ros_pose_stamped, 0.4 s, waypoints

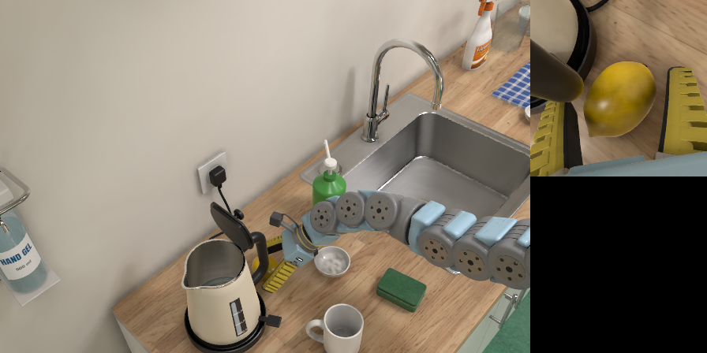R 799 167 937, 45 53 -72, 76 -65 -1, 85. Camera 219 664 1976, 54 -48 -69, -70 -71 -5
pose: {position: {x: 0.7989, y: 0.1675, z: 0.9371}, orientation: {x: -0.843, y: -0.385, z: -0.341, w: 0.159}}
gripper: {position: 0.0848}

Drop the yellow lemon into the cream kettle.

pose: {position: {x: 0.8005, y: 0.1702, z: 0.9322}, orientation: {x: -0.843, y: -0.385, z: -0.341, w: 0.155}}
gripper: {position: 0.0846}
